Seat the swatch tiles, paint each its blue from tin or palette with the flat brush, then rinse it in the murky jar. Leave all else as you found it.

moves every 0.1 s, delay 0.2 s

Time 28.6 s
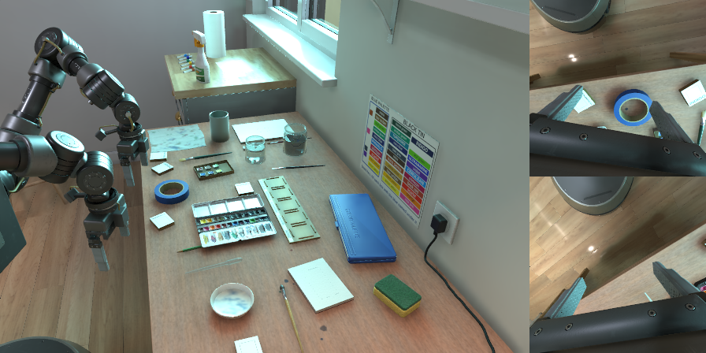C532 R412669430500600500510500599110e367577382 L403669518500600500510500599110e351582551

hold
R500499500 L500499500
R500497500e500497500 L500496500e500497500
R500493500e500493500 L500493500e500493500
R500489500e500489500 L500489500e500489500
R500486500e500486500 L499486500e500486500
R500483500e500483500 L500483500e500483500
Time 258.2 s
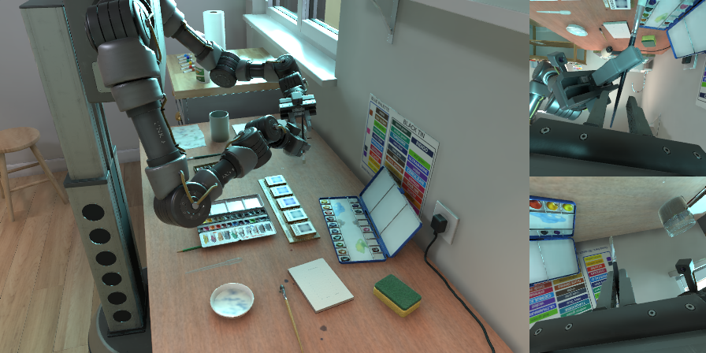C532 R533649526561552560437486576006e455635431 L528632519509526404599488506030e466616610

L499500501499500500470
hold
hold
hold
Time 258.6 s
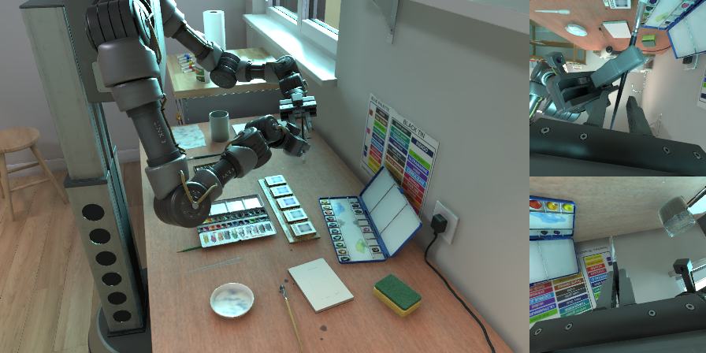C532 R533649526561552560437486576006e455635431 L528633518509526404599488507029e466617610

L500500500
hold
hold
hold
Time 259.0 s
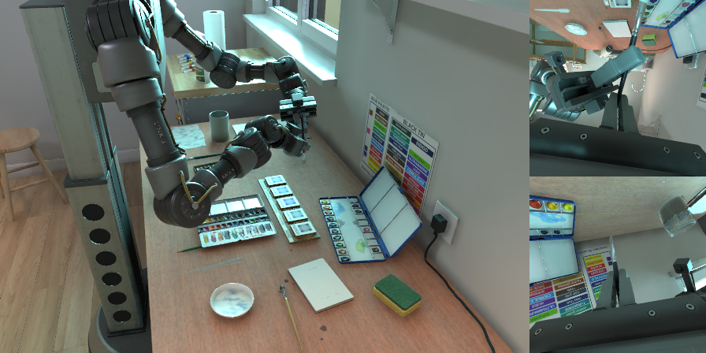C532 R533649526561552560437486576006e455635431 L529633518510525404599488507004e466617610

R500500500500500500520
hold
hold
hold
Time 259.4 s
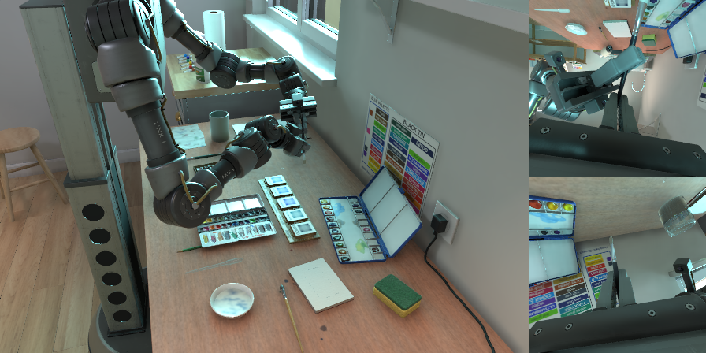C532 R533649526561552560437486576006e455635431 L529633518510525404599488507004e466617610

hold
hold
R496501497
R491502493
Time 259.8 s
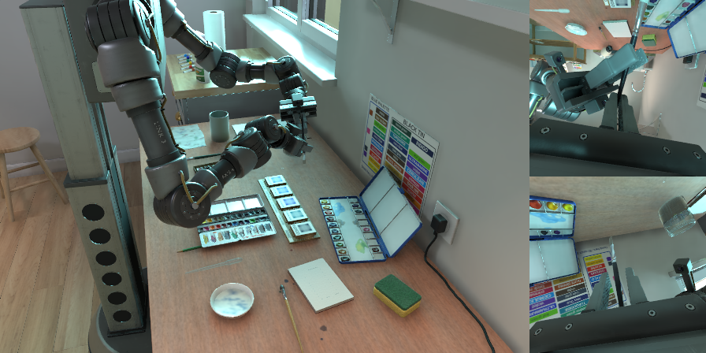C532 R533649526561552560437486576026e455635431 L529633518509525404599488507004e466617610

R483505487
R474508481
R468511478 L501502501501498500500
R465513478 L504507504503495502500
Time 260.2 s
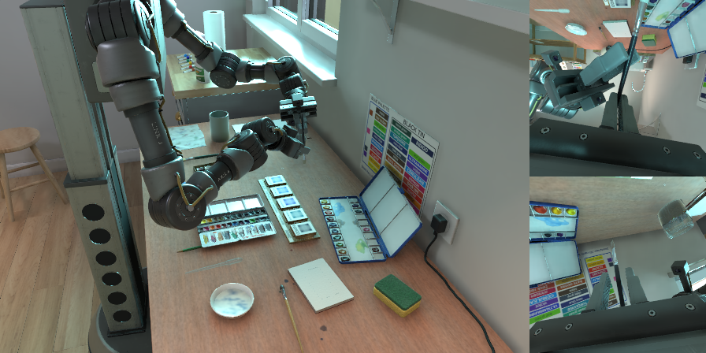C532 R529650523561552560437486576026e452635428 L529633518509525404599488507004e466617610

R470512483 L507514508505492503500
R478509488 L511519511507488504500
R487505494 L513523512508484504500
L513522511508483504500
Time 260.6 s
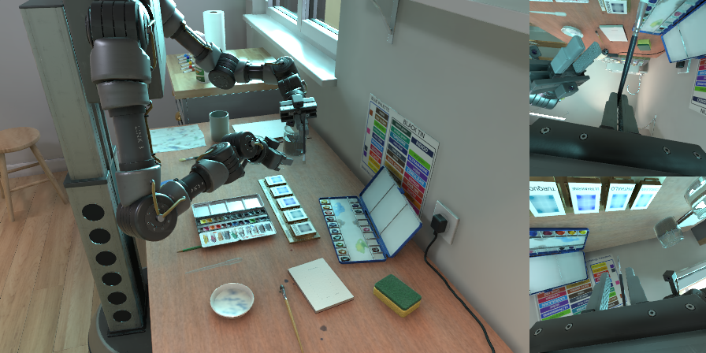C532 R516655515561552560437486576026e437634420 L530635519515529405599490512004e464618610

L511521511508483505500
L511519511507482505500
L510517511507482505500
R500500500 L508515510506483506500
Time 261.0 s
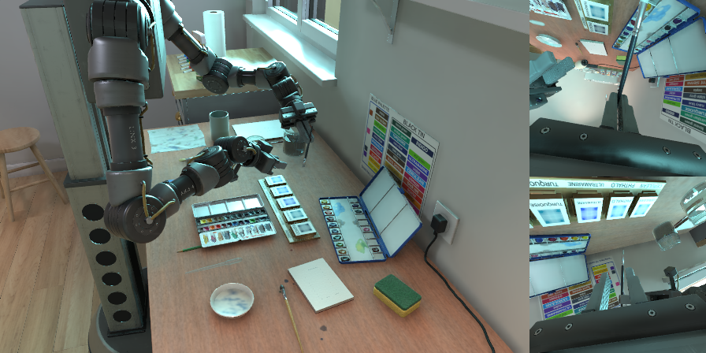C532 R513656513561552560437486576026e433634418 L535643524531539413595493530004e458623611

L507514510506483507500
L506513510506483508500
L506512511506483509500
L506511511506484509500
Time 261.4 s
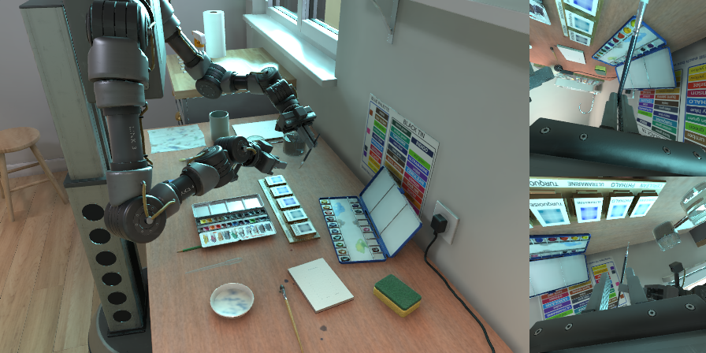C532 R513656513561552560437486576026e433634418 L539651529548552429584497555004e453627609

L505510511506484509500
L503510511505484509500
L503509511505485510500
L503509512505485510500
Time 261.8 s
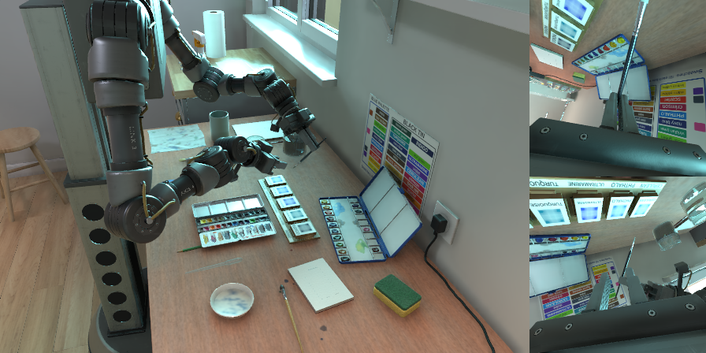C532 R513656513561552560437486576026e433634418 L541655533555562444571501571004e451628605

L503509514505485511500
L501510514505485511500
L501510515505485512500
L501510516504485512500
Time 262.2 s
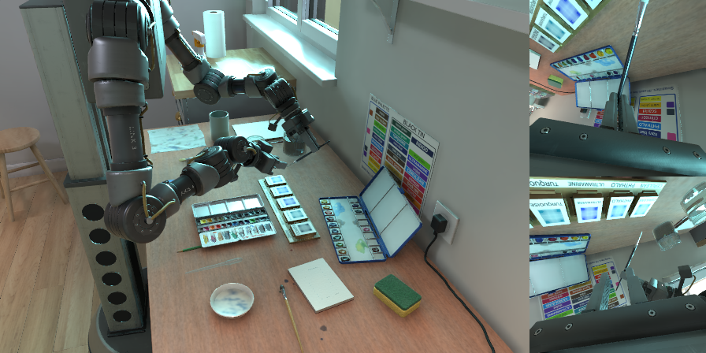C532 R513656513561552560437486576026e433634418 L542660538555575463551505586004e453629601

L502511518504485512500
L501512519504486513500
R500500500 L500513520504486513500
L499515522503487514500
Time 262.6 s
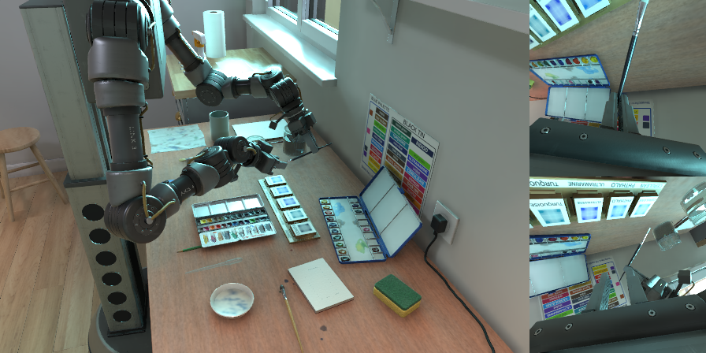C532 R513656513561552560437486576026e433634418 L543664545548585479530506595004e456628594

L499518525503487514500
L499520528503488515500
L499522531503489515500
L498526534503489516500
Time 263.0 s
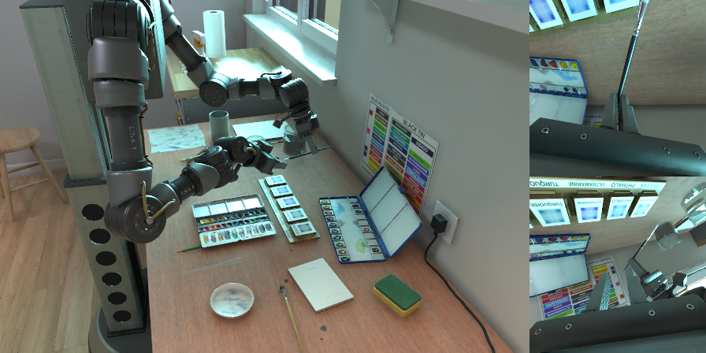C532 R513656513561552560437486576026e433634418 L543670554533594491511506599004e460625588

L498529537502489516500
L497532538502490516500
L497534532502492513500
L498534519501496507500
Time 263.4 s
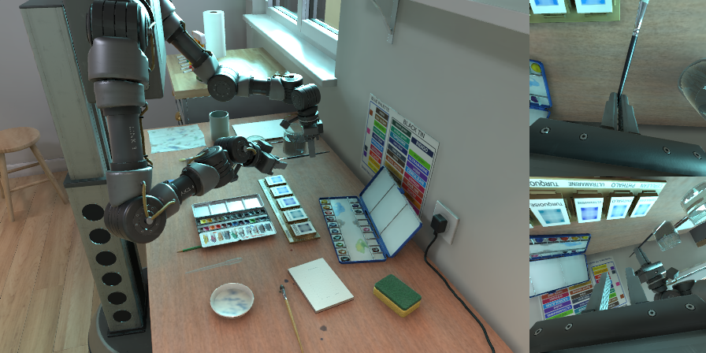C532 R513656513561552560437486576026e433634418 L542681567512599498494503600004e467620589

L499529507500498502500
L499520502
L500511500
hold
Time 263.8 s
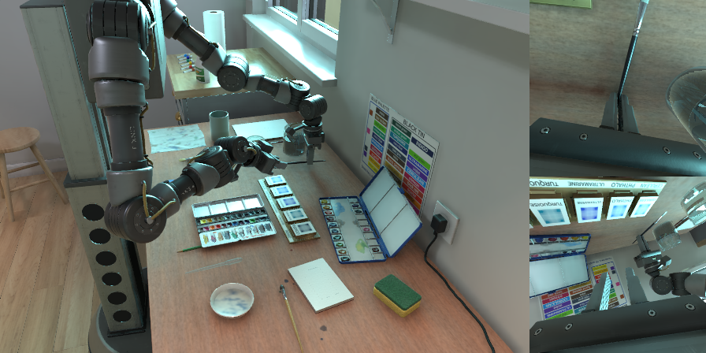C532 R513656513561552560437486576026e433634418 L542695576500600500486500599004e474613591

hold
hold
hold
R511500496499503500514 L499500500501500500520
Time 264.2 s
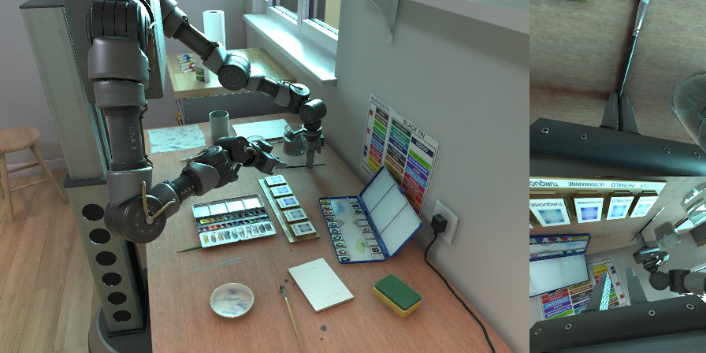C532 R513656513561552560437486576026e433634418 L542697576500600500486500599004e475612591

R524501492497507500500 L499498500
R541502487495512500500 L500489500
R551504484493516501500 L501479500
R557503482491517502500 L502474501500500495500
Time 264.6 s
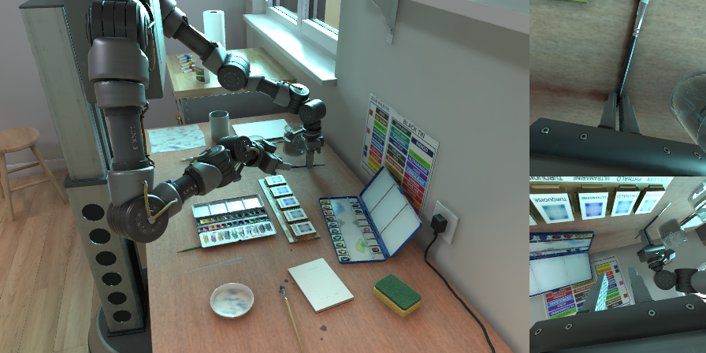C532 R517656512563553556440487579040e435634420 L541697576500600501486499599014e474612591

R557503482490517503500 L503475502501500489500
R557503482490516505500 L505481503502499484500
R555503483491515507500 L506487501503499482500
R556503483492513510500 L505489501503498481500
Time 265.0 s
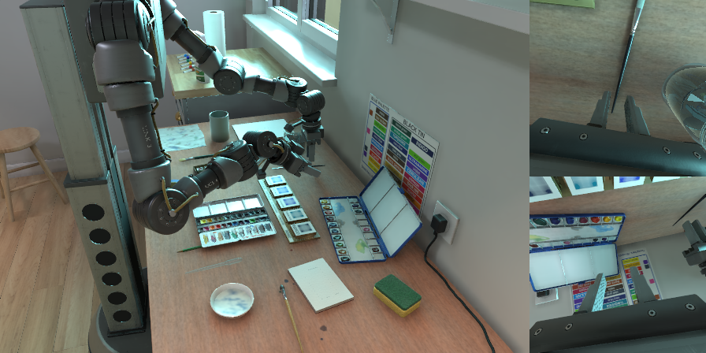C532 R540658504572560534460496592040e445637432 L542688577508600501486500599024e469618593

R555504484493511512500 L504488500503498482500
R555503483495510514500 L502488500502498485500
R554502484498509515500 L500489499502498489500
R552502486500508515500
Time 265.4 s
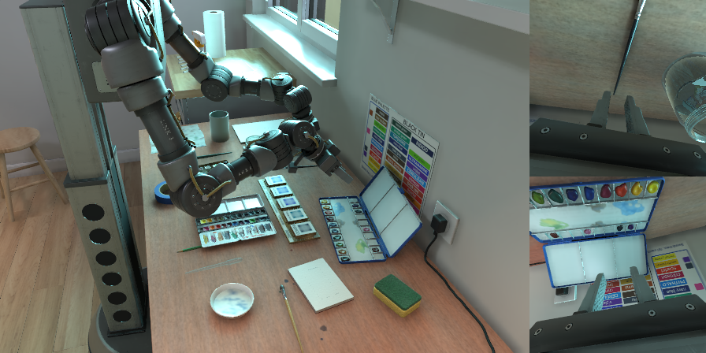C532 R560659498569570516476502597040e463635445 L544683577530595505484500599024e457626601

R550502488500507514500 L500498499
R541501491500505511500
R528501494500503508500
R515500496
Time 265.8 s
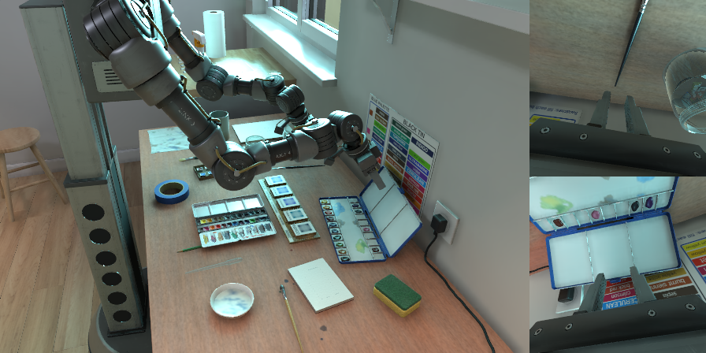C532 R584661491553585506489501599040e483625461 L545679577541591508482500598024e454627605

hold
R500499499
hold
hold
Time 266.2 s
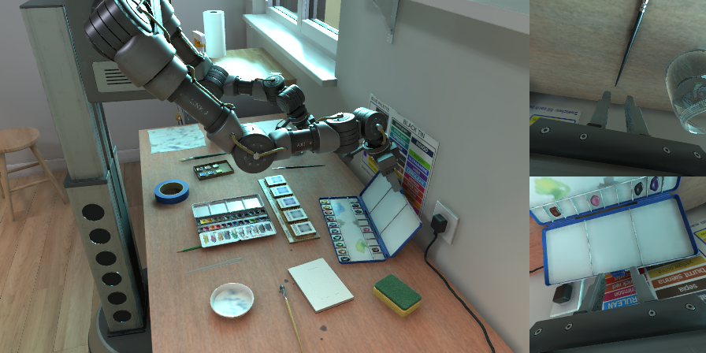C532 R592661490546588504491500600040e492617464 L545679577541591508482500598024e454627605

R503506500500501500500
R506512500
R507515500500501500500
R507513500500501500500
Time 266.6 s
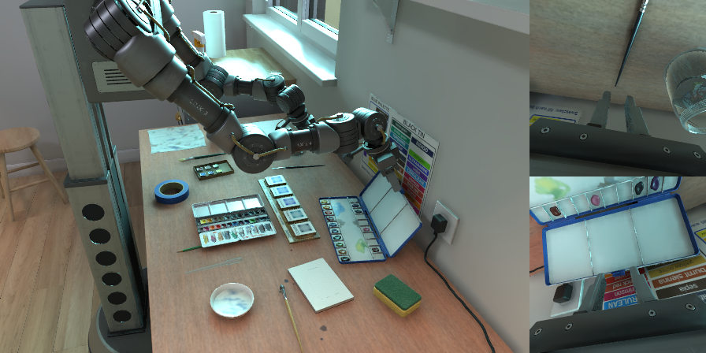C532 R592662490547588504492500600040e493617464 L545679577541591508482500598024e454627605

R504507500
hold
hold
R500500500500500500481
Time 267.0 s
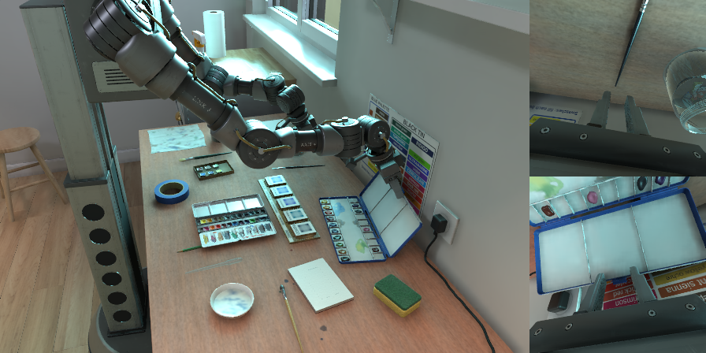C532 R595667490547588504493500600040e495615465 L545679577541591508482500598024e454627605

R500500500
hold
hold
hold
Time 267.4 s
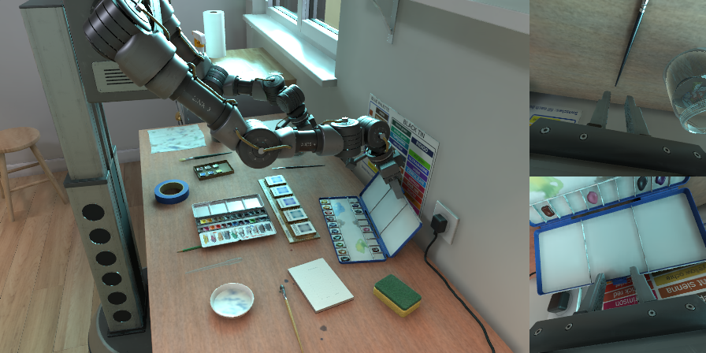C532 R595667490547588504493500600040e495615465 L545679577541591508482500598024e454627605

hold
hold
hold
R489496500
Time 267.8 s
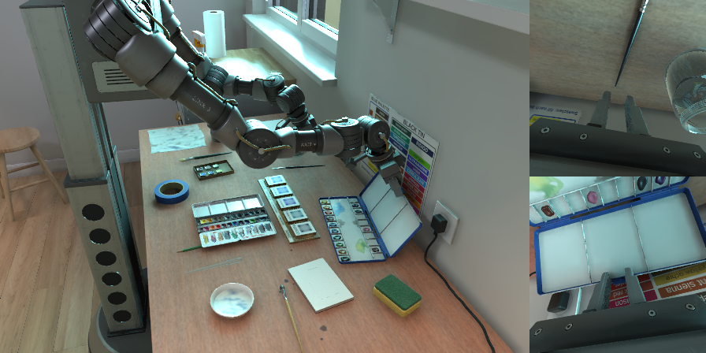C532 R595667490547588504493500600024e495615465 L545679577541591508482500598024e454627605

R478491499
R467490497500500498500
R461491496500500497500
R458496496500500494500
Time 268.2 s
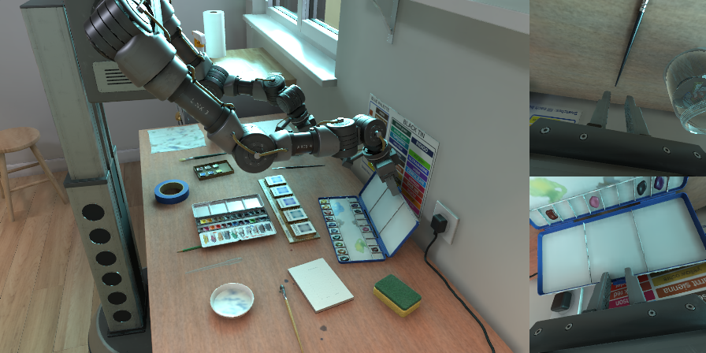C532 R591665490547588504493500600024e491619464 L545679577541591508482500598024e454627605

R459501497500500492500
R460508497500501491500
R461513497501500491500
R463520498501500491500
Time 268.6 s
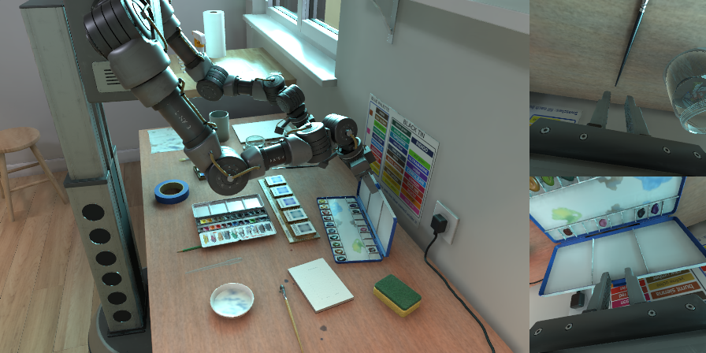C532 R577663488552585504493500600024e475631457 L545679577541591508482500598024e454627605

R466524498501500491500
R473524498501500492500
R480521498501500494508
R489513499500500497500
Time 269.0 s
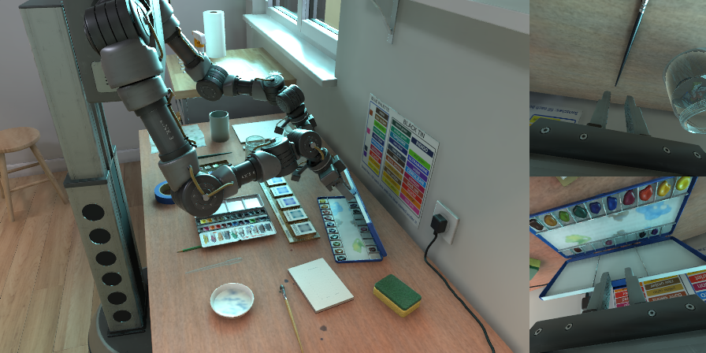C532 R559669488565576504493500600024e460635441 L545679577541591508482500598024e454627605

hold
hold
R499500500
R495498500
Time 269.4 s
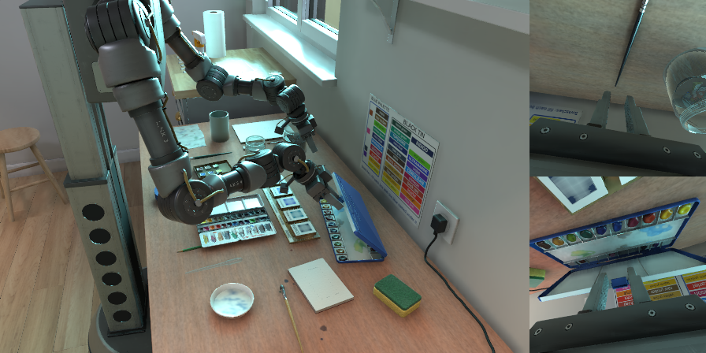C532 R554675487569572505493500600032e456636436 L545679577541591508482500598024e454627605

R491496500
R489495499
R490496499
R495501500500500503500
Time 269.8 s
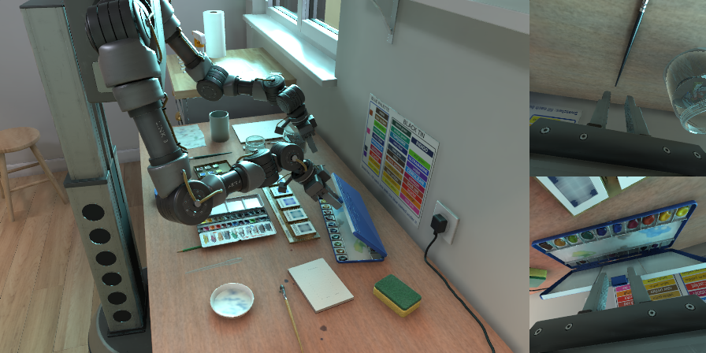C532 R552674487569572505493500600032e455636435 L545679577541591508482500598024e454627605

R500508500499500507500
R504514500499500513500
R506518500499500517500
R506520500499500519500
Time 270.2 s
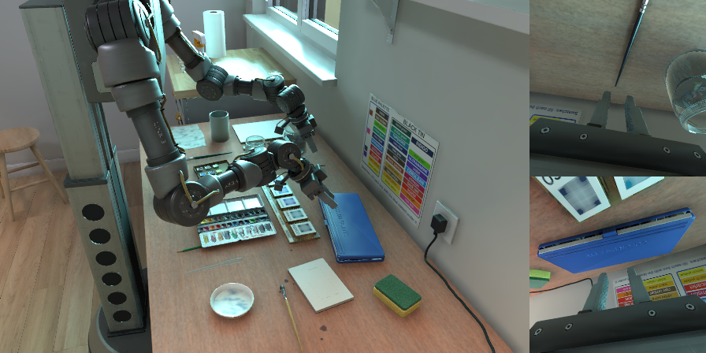C532 R550674487566575504493500600032e454636435 L545679577541591508482500598024e454627605

R505521501498500520500
R504521501498500518500
R503521501499500515500
R502519500499500510500
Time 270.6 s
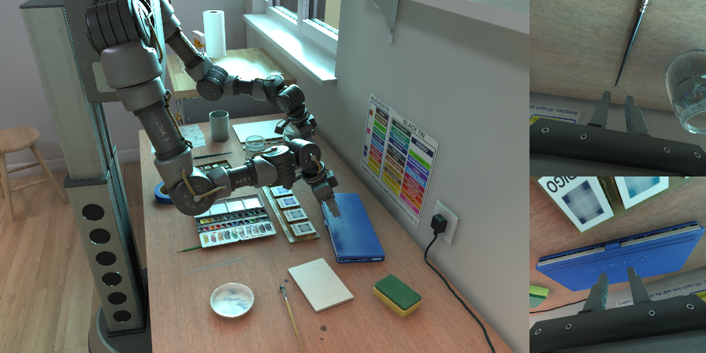C532 R552682487544590503493500600032e458638452 L545679577541591508482500598024e454627605

R500517500
R500515499
R499514499
R499514499
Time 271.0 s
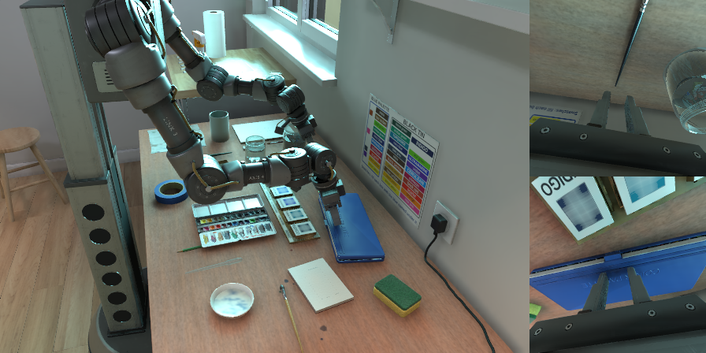C532 R553690487531595502493500600032e464636459 L545679577541591508482500598024e454627605

R502502500500500500500
hold
hold
hold
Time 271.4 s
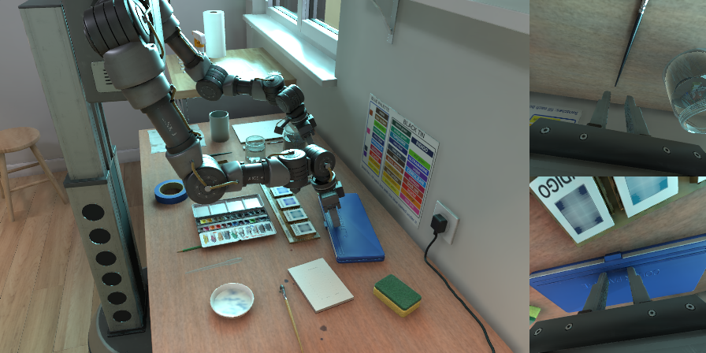C532 R553691487531595502493500600032e464636459 L544679577541591508482500598024e454627605

hold
R500496499
R500491499500500501538
R507492500500500503500
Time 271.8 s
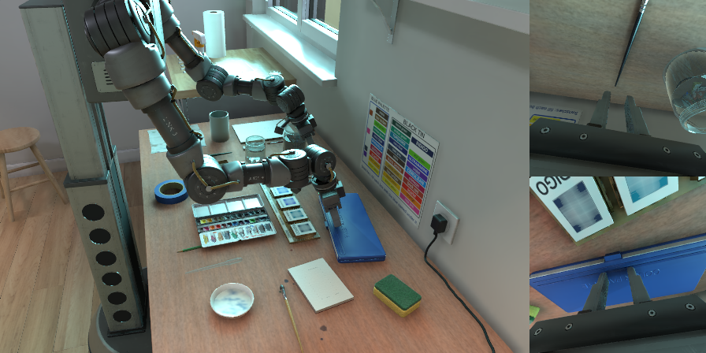C532 R553691487531595502493500600032e464636459 L545679577541591508482500598024e454627605

R514498501500500506500
R523502501499500509500
R528503503499500511500
R524504502499500509500
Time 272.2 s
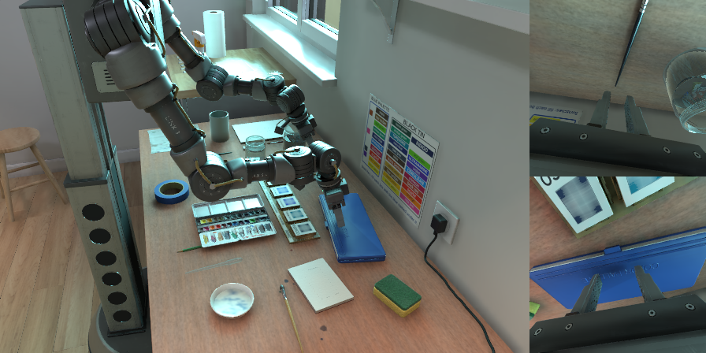C532 R556689487527596502493500600062e468634461 L545679577541591508482500598024e454627605

R514506501500500506500
R504508500
R502508500
R506507500
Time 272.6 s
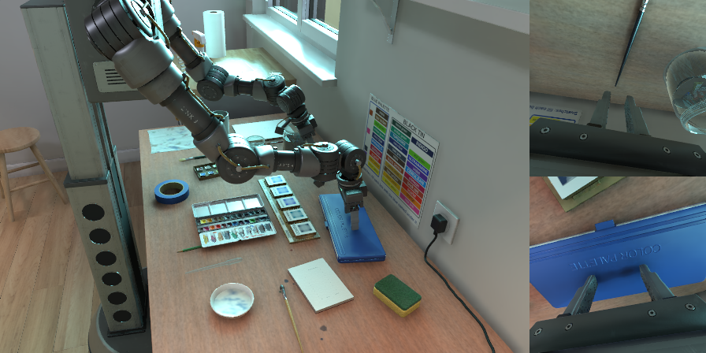C532 R565691488514599501493500600070e483625466 L545679577541591508482500598024e454627605

R512507499
R517507499
R516506498
R509505498
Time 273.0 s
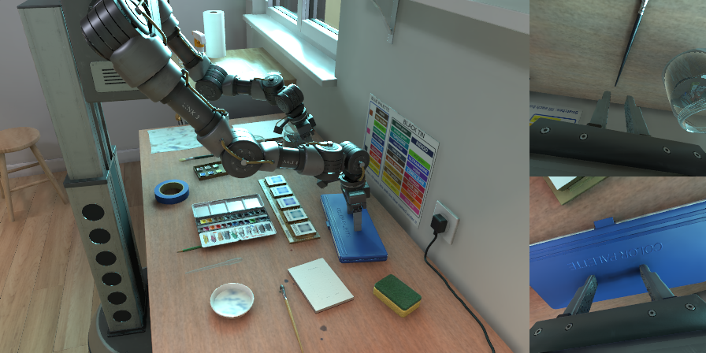C532 R567692488514599501493500600070e487622467 L544679577542591508482500598024e454627605

R503504498
R500504499500500500500
hold
hold
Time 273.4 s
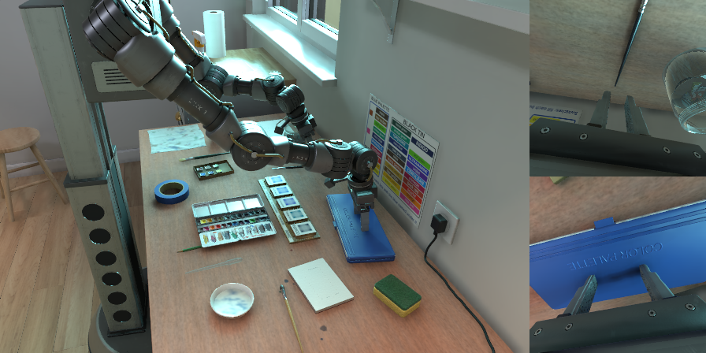C532 R572692488514599501493500600070e492618468 L545679577541591508482500598024e454627605

R500494499 L494498496501500497540
R499484500500500499520 L485494492502499493540
R494470507500500496500 L473488487504498489540
R487463517500499493500 L465480485505497488540
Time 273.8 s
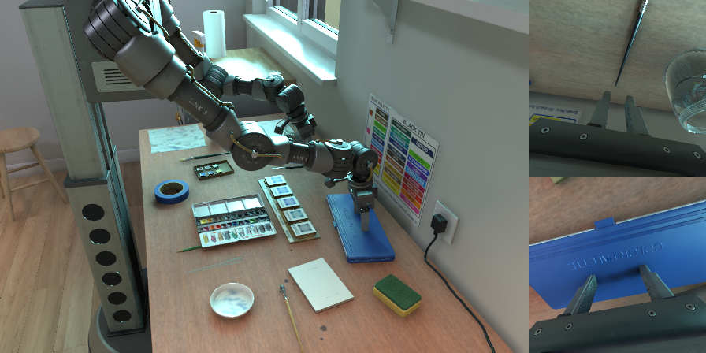C532 R572691488513599501493500600070e492618468 L544679576543590508482500598024e453627606

R480464527500497490500 L460472486506496494539
R477469533500496487500 L463465490505496501500
R474473536501496487500 L474463490500500507500
R473472536501496489500 L482467491495503510500
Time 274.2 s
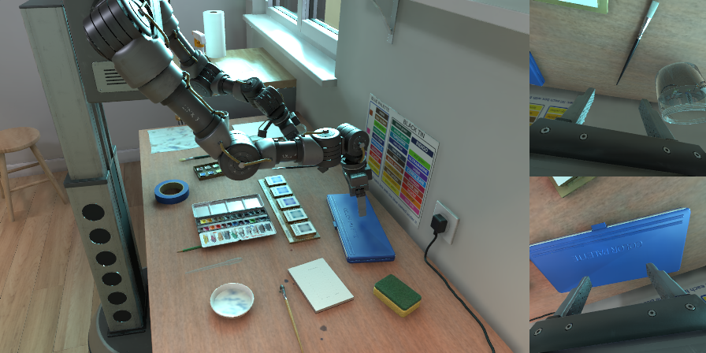C532 R568678493522597501491501600090e482625468 L531671571554583516478496597080e447628616

R472471535502496491500 L488477495493504510500
R474473534503496493500 L493487498494503507500
R478479528502496496500 L498495500
R486485520501497498500 L500499501
